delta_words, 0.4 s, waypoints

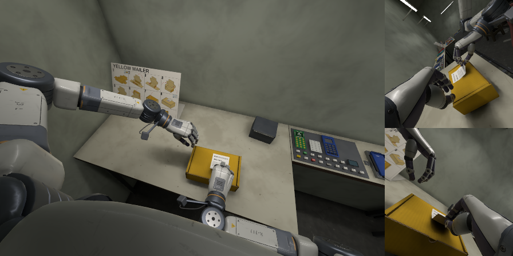R 105 591 241, 20 79 58, 26 -62 74, 0, tips 13 42 122, 17 51 125, 4 54 124, -12 51 121, -27 51 109. L -11 560 346, 34 93 -10, -90 36 25, 10, tips 15 -35 124, 21 -59 125, 4 -59 125, -12 -60 122, -28 -62 110. Head 18 52. Camera 1565, 0 79 61, 100 0 0

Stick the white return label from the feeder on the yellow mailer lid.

R right 0 tipaway 0t503511496i503486493m500497499r500500501l500500500 L right 92 down 26 near 26 tipaway 4 tipleft 14 open 1t500500500i500500500m500500500l500500500
